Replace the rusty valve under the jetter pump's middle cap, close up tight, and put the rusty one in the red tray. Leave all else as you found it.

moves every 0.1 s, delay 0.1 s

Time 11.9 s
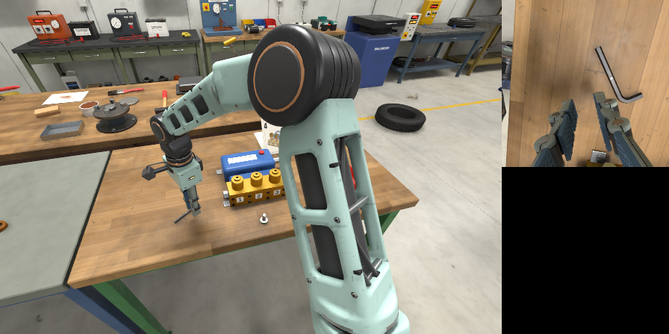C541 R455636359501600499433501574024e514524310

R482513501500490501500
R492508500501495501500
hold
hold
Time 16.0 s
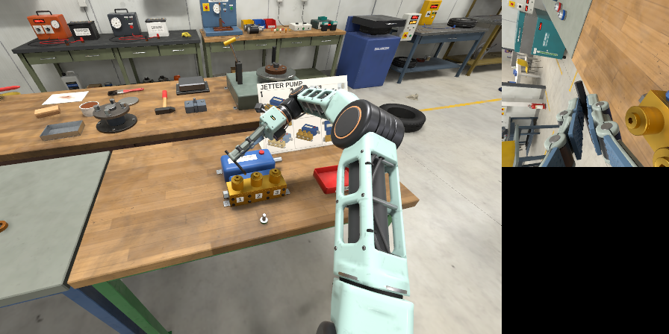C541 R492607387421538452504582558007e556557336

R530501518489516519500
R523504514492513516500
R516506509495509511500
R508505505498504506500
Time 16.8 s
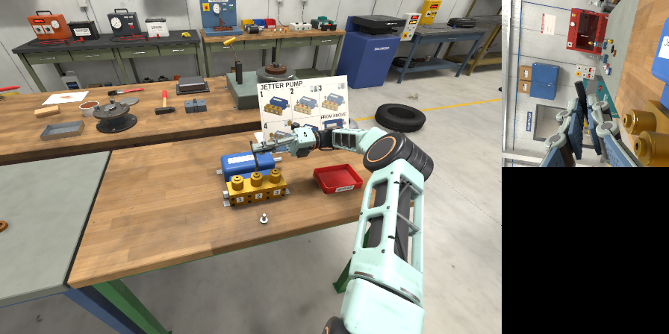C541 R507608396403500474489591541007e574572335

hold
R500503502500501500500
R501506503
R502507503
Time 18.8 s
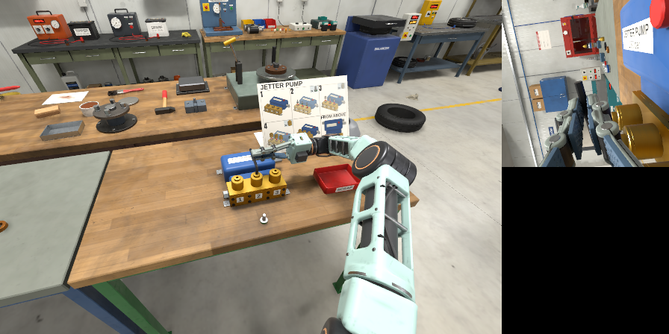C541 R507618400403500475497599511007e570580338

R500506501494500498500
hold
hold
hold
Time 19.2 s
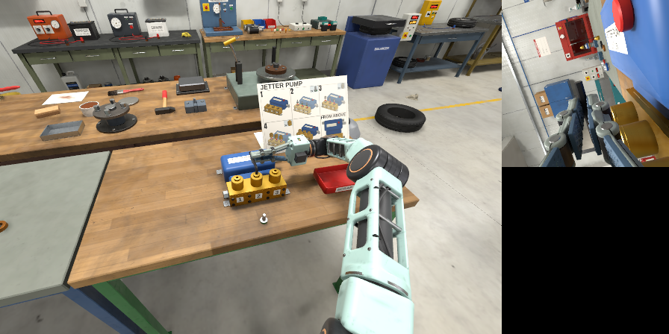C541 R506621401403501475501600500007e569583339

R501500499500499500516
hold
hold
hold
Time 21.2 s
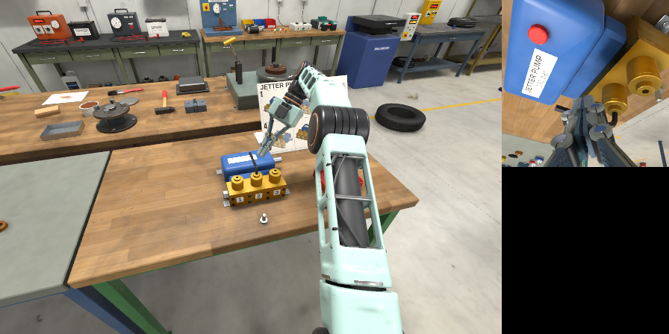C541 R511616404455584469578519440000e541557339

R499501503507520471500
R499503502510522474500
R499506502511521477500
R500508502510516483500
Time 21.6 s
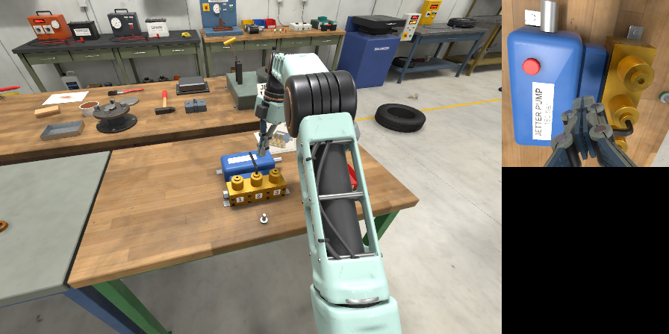C541 R511617405487598489558499419000e526539328

R499507502509512489500
R500503501505506495500
R499501500
hold
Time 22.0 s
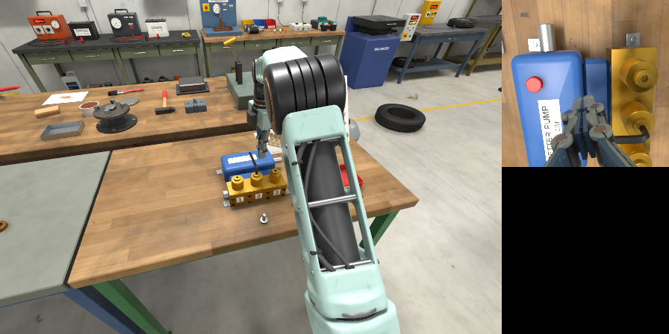C541 R511619406500600500545500411000e518532320

R499500500500500500500
hold
R499500500
R493501500
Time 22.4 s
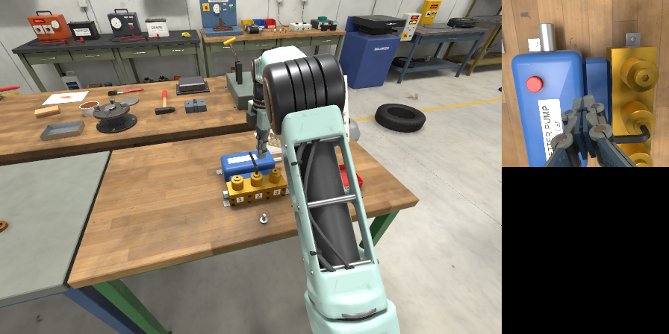C541 R511619406500600500545500411000e517532320

R486500501
R485500501
R488500500
R489500499
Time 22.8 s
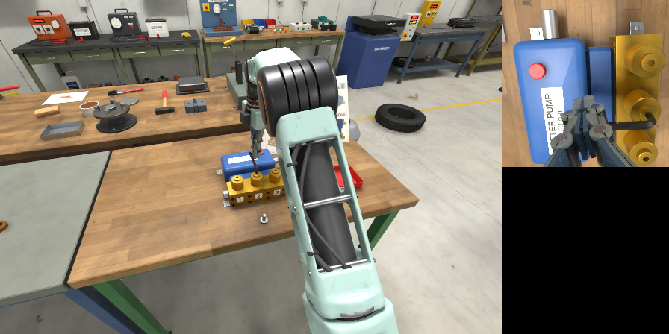C541 R505620406500600500545500411000e515533321

R488500498
R487501497
R484501496
R479501494
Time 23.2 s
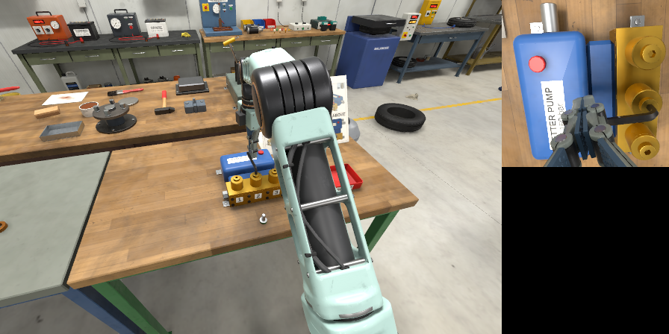C541 R503619406501600500544500410000e513533320

R474501491
R472501487
R471501482
R473501474
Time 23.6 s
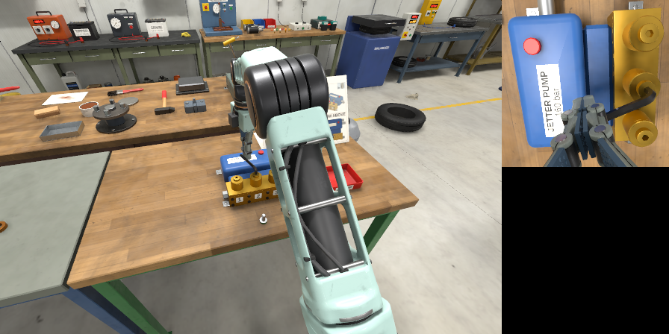C541 R496619402501600500545500411000e511532318

R483501469500499500500
R497499463500498500500
R507499459
R518499461499498501500
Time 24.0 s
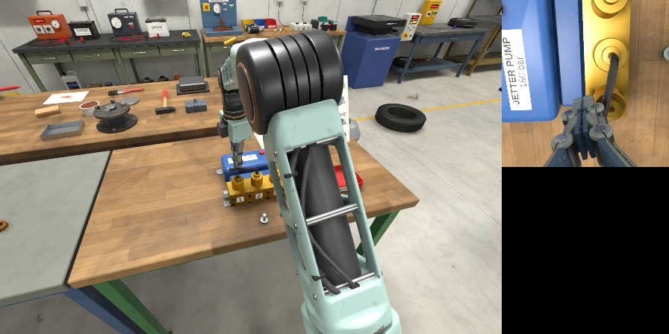C541 R491620388500600501547500412000e510524308

R528499467499497500500
R537499476499497500500
R540500486499497500500
R541500502499497500500
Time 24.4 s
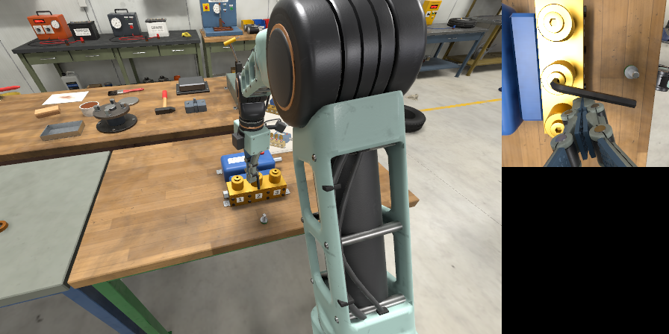C541 R504619375500600501550501414000e517514296

R537500518499497500500
R527501531499497499500
R513501539500497499500
R494501541500497500500
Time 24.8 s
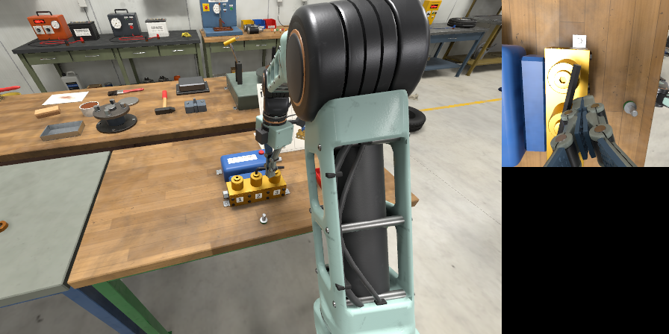C541 R517619384500600500554500416000e521516301

R479501536500497500500
R467501523501497499500
R460500508501497500500
R460499491501496500500
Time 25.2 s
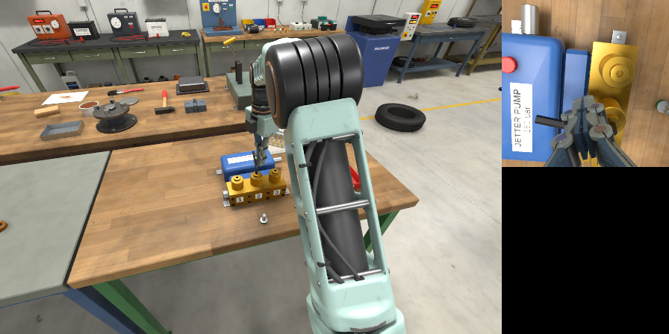C541 R507620396500600499558499419000e517525313

R466500477501497500500
R479499465501497500500
R495499459500497500500
R513499462500497501500
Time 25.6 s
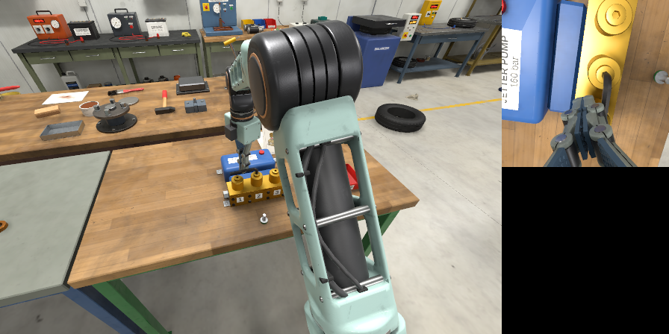C541 R495620385501600500563500422000e513521306

R526500468499497501500
R537500483499497500500
R542500499499497500500
R537500516499497500500
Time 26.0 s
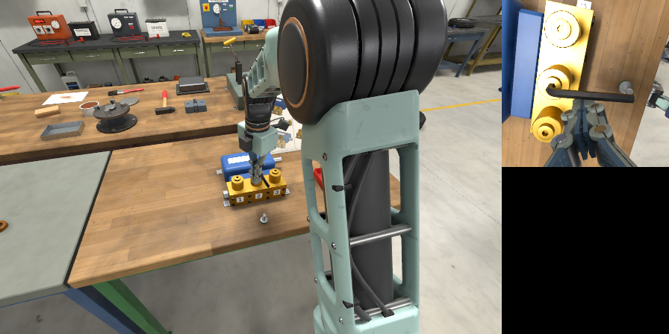C541 R508620375500600501566501425000e519514296

R528500529499497500500
R514500539500497499500
R499501542500497499500
R481501535500496500500
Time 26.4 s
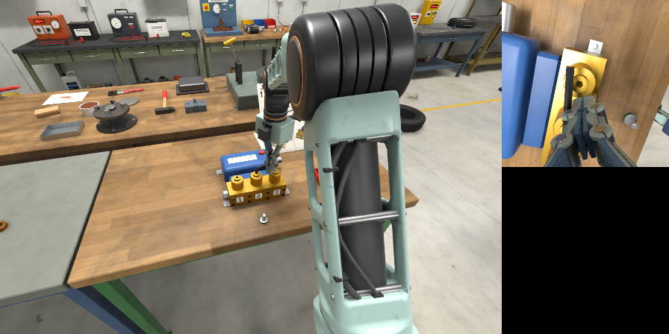C541 R517619388500600499570500428000e522518304

R468501526501496500500
R460500511501497500500
R459500494501497500500
R465500478501497500500
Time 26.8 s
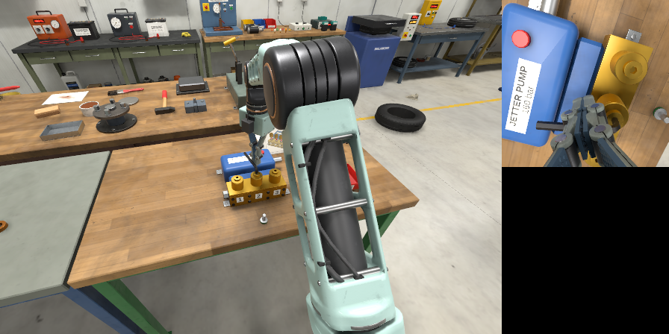C541 R506620396500600499573499432000e517526313

R477499466501497500500
R493499460500497500500
R510499460500497500500
R526500468500497500500
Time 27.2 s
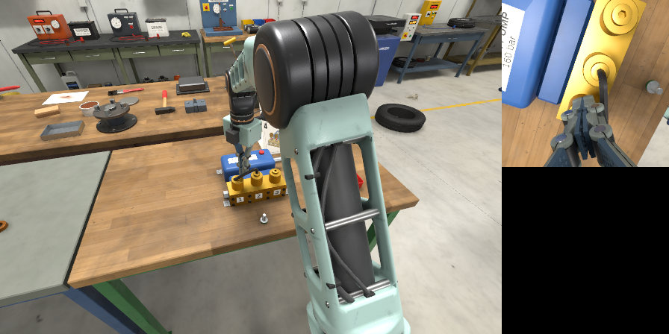C541 R496620381500600500577500436000e515519304

R536499480499497500500
R541500497499497500500
R539500513499497500500
R529500528499497500500
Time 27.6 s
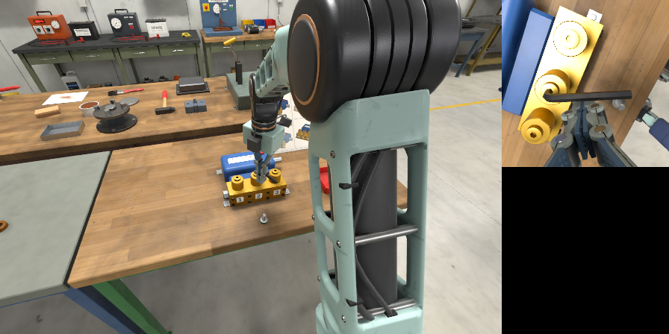C541 R511619376500600501580501440000e521513296

R518501537500497500500
R505501534
R496500526
R495500515
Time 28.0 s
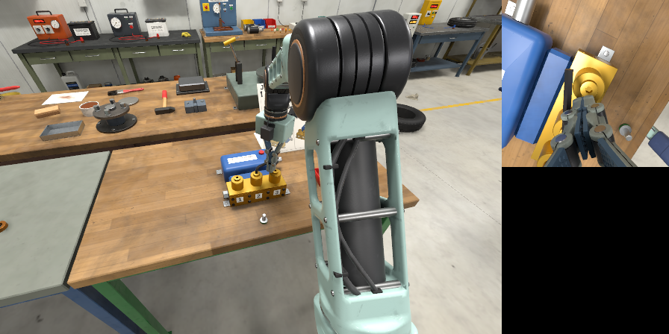C541 R518619389499600500582500442000e523519306

hold
hold
hold
R499493500
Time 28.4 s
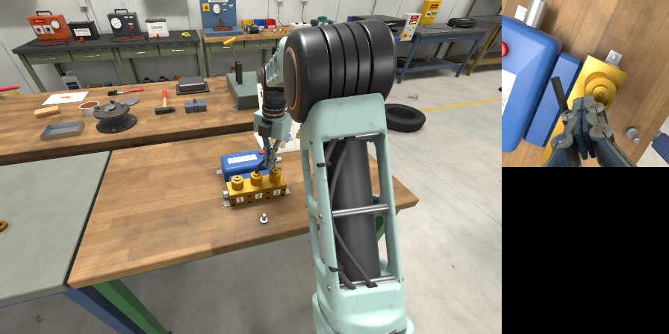C541 R517619392500600500582500442000e522521309

R499485500
R498480499
R496481497
R492485495
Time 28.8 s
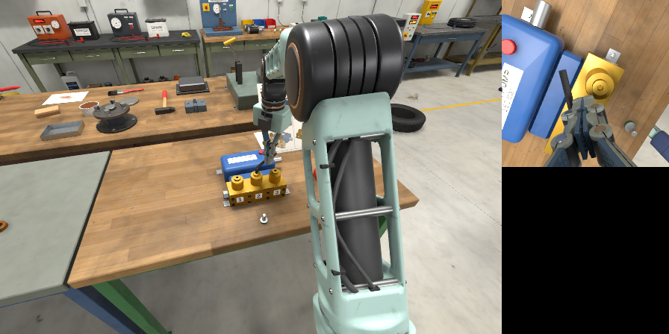C541 R516613391500600500582501442000e522520307

R488490493499500500540
R485496491499500500540
R485501491500500500540
R486504491500500500540
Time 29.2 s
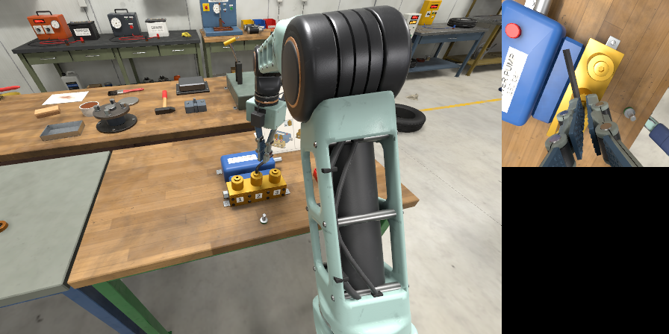C541 R511609388500600500582500442013e521518304

R488505492500500500535
R493503495
R498501498
hold
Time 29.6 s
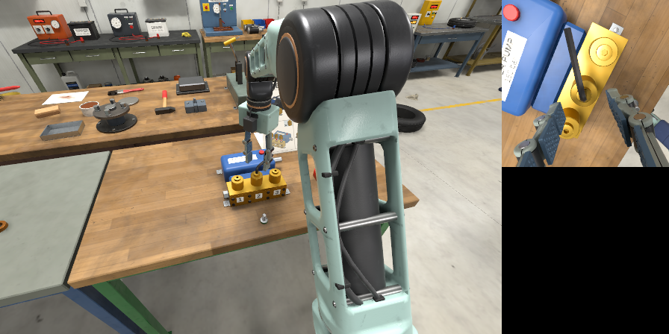C541 R506611385500600500582500442054e520517302

hold
R499506501500503500500
R499512501500506500500
R499519501
R499524500500501500500
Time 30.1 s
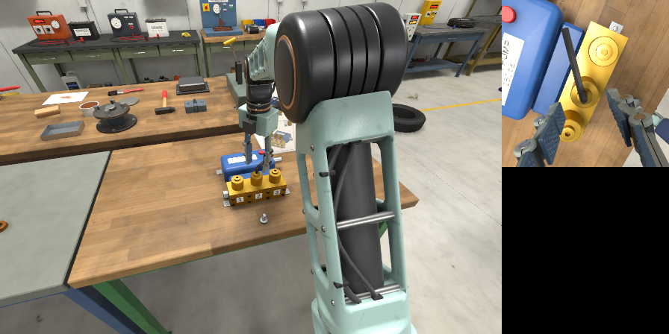C541 R506614386500600500579500439054e519518303

R499525499
R500520500
R500516500
R500512500
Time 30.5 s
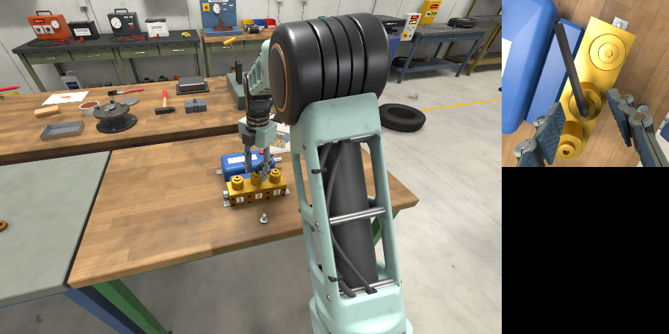C541 R506624386500600500578500438054e518520306

R500506500
hold
hold
R500500500500501500476
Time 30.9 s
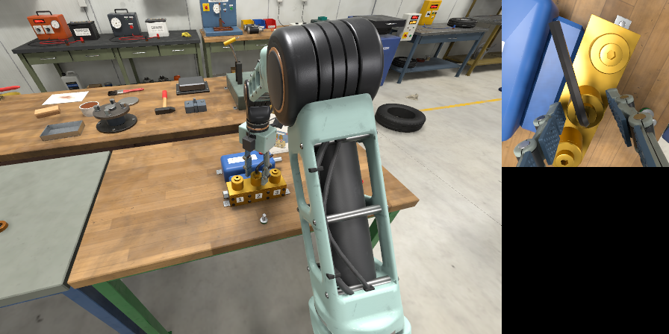C541 R506627386500600500578500438054e518521307

hold
hold
hold
hold
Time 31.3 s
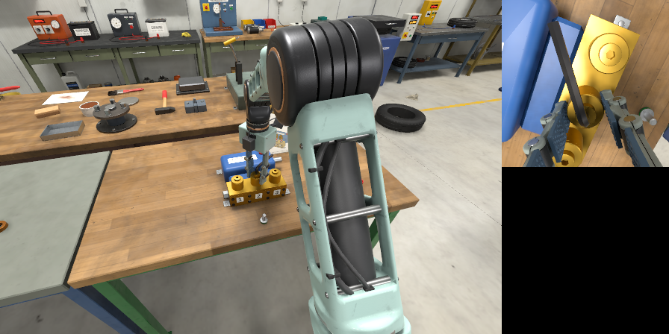C541 R506627386500600500578500437040e518521307

hold
hold
hold
R500500500500490500500
R500500500500478500500
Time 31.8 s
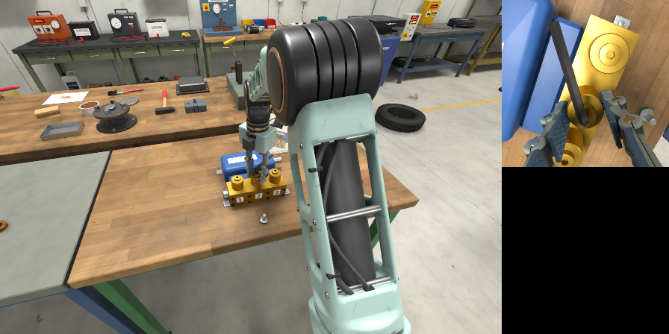C541 R506627386500600500579500439040e518521307

R500500500500469500500
R500500500500462500500
R500500500500458500500
R500500500500458501500
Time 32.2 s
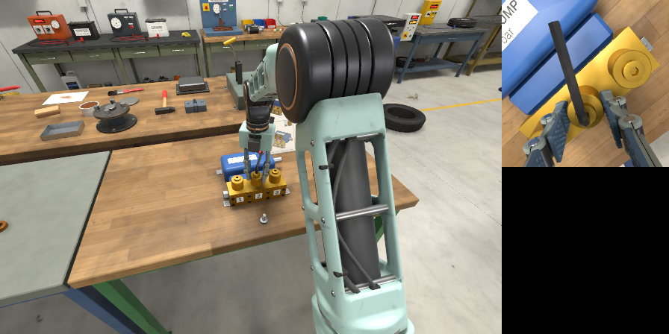C541 R506627386500600500599500485040e520521308

R500500500500459501500
R500500500500460501500
R500500500500469501500
R500500500500481500500
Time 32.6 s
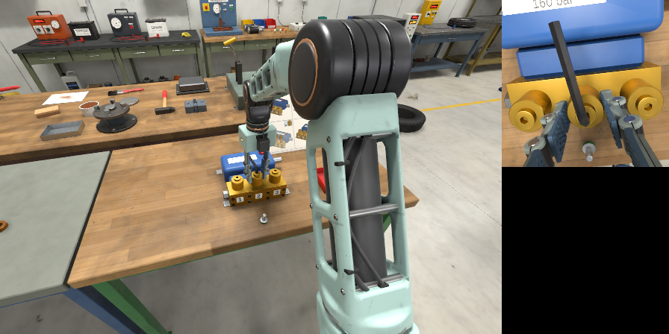C541 R506627386500600500590500545040e524520308

R500500500500491500500
hold
hold
R500491500
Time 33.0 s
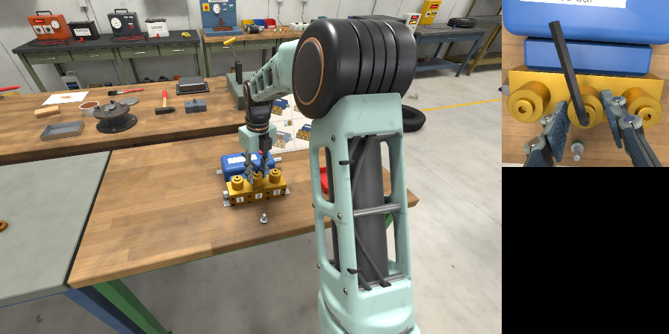C541 R506627386500600500583500555040e525520309

R499482499
R496476496
R493476492
R488481485
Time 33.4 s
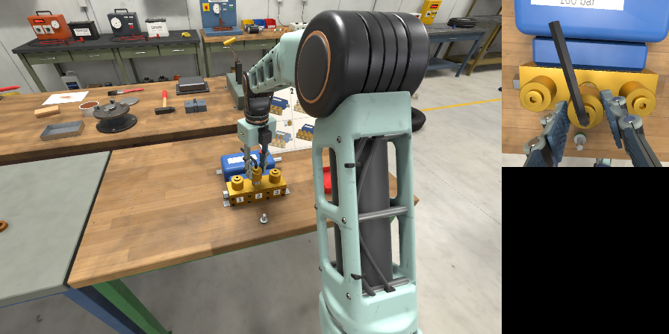C541 R505619384500600500584500555040e526519306

R483488479
R479494475
R477499473
R480507475
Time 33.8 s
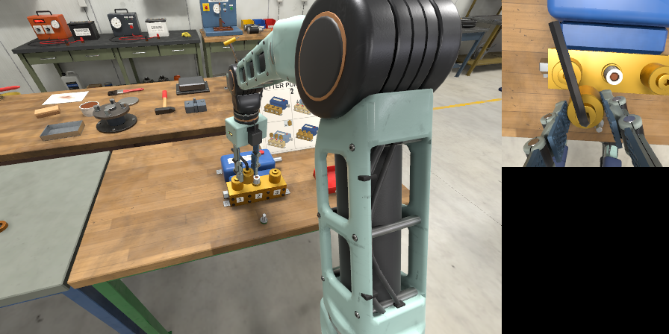C541 R497615375500600500584500555040e524514298

R484514479
R485524481
R485532482
R486538482
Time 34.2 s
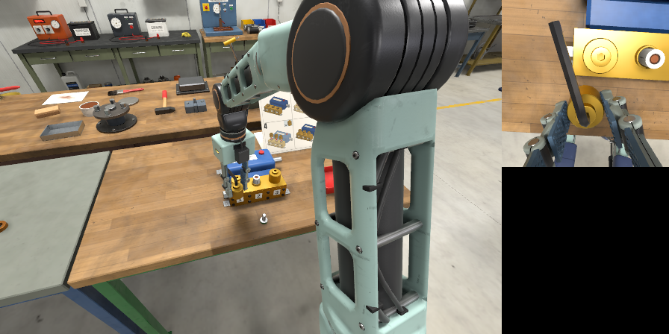C541 R489624366500600500584500555040e522513295

R487538483
R491530489
R496523494
R499515498e493504506
